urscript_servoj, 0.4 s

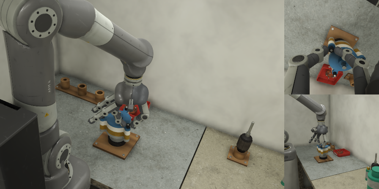R joints -3 -8 -21 134 -21 63 -143, 370 -108 151, 0 0 -100, -35 94 0, 13, tips 0 -20 176, 30 126 156, 0 16 178, -30 126 156. Torso joints 654. Camera -376 -415 853, 77 28 -58, 41 -90 11
servoj([-0.0467, -0.1445, -0.3579, 2.3383, -0.3594, 1.0985, -2.4978])
rq_move(234)
set_thumb([0.000, -0.020, 0.176])
set_index([0.030, 0.126, 0.156])
set_middle([0.000, 0.016, 0.178])
set_ring([-0.030, 0.126, 0.156])
set_torso([0.654])

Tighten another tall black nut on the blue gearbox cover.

servoj([-0.0464, -0.1444, -0.3574, 2.3383, -0.3596, 1.0986, -2.4958])
rq_move(255)
set_thumb([0.000, -0.001, 0.170])
set_index([0.030, 0.127, 0.155])
set_middle([0.000, -0.001, 0.172])
set_ring([-0.030, 0.127, 0.155])
